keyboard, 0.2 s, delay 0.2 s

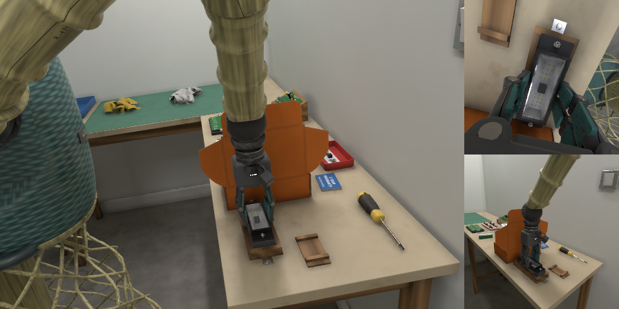R -2 489 715, 0 100 1, -99 0 -12, 47. Camera 549, -5 42 91, 99 12 0

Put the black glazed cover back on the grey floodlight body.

> r2 x5
